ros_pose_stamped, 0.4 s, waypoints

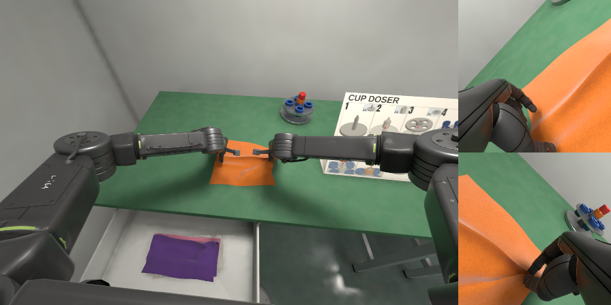R 569 -115 893, -1 1 -100, 100 -8 -1, 0, tips 14 35 102, 14 48 104, 6 38 53, -8 36 47, -18 35 43. L 583 71 879, -1 0 -100, -100 8 1, 32, tips 13 -9 105, 13 -69 105, 5 -37 62, -8 -34 56, -18 -33 50. Base. Head 5 50. Camera 132 7 1440, 64 6 -77, 9 -100 0
right_pose: {position: {x: 0.5686, y: -0.1152, z: 0.8926}, orientation: {x: -0.734, y: -0.680, z: 0.003, w: 0.006}}
right_gripper: {position: 0.0000}
right_thumb: {thumb_x: 0.0138, thumb_y: 0.0352, thumb_z: 0.1024}
right_index: {index_x: 0.0138, index_y: 0.0479, index_z: 0.1041}
right_middle: {middle_x: 0.0056, middle_y: 0.0379, middle_z: 0.0525}
right_ring: {ring_x: -0.0082, ring_y: 0.0356, ring_z: 0.0470}
right_little: {little_x: -0.0183, little_y: 0.0350, little_z: 0.0429}
left_pose: {position: {x: 0.5832, y: 0.0705, z: 0.8793}, orientation: {x: 0.678, y: -0.735, z: -0.004, w: 0.002}}
left_gripper: {position: 0.0316}
left_thumb: {thumb_x: 0.0128, thumb_y: -0.0088, thumb_z: 0.1047}
left_index: {index_x: 0.0125, index_y: -0.0693, index_z: 0.1055}
left_middle: {middle_x: 0.0054, middle_y: -0.0367, middle_z: 0.0622}
left_ring: {ring_x: -0.0080, ring_y: -0.0335, ring_z: 0.0555}
left_little: {little_x: -0.0182, little_y: -0.0329, little_z: 0.0503}
base: {forward: 0.0000, left: 0.0000, turn_left: 0.000}
head: {pan: 0.088, tilt: 0.873}

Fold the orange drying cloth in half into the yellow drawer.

right_pose: {position: {x: 0.5686, y: -0.1149, z: 0.8917}, orientation: {x: -0.734, y: -0.679, z: 0.003, w: 0.006}}
right_thumb: {thumb_x: 0.0151, thumb_y: 0.0485, thumb_z: 0.0960}
right_index: {index_x: 0.0168, index_y: 0.0345, index_z: 0.0978}
right_middle: {middle_x: 0.0056, middle_y: 0.0380, middle_z: 0.0524}
right_ring: {ring_x: -0.0083, ring_y: 0.0350, ring_z: 0.0476}
right_little: {little_x: -0.0179, little_y: 0.0343, little_z: 0.0431}
left_pose: {position: {x: 0.5792, y: 0.0702, z: 0.8753}, orientation: {x: 0.678, y: -0.735, z: 0.000, w: 0.004}}
left_gripper: {position: 0.0248}
left_thumb: {thumb_x: 0.0128, thumb_y: -0.0150, thumb_z: 0.1042}
left_index: {index_x: 0.0130, index_y: -0.0632, index_z: 0.1050}
left_middle: {middle_x: 0.0054, middle_y: -0.0367, middle_z: 0.0612}
left_ring: {ring_x: -0.0080, ring_y: -0.0335, ring_z: 0.0546}
left_little: {little_x: -0.0176, little_y: -0.0329, little_z: 0.0493}
base: {forward: 0.0005, left: -0.0003, turn_left: 0.000}
head: {pan: 0.097, tilt: 0.872}
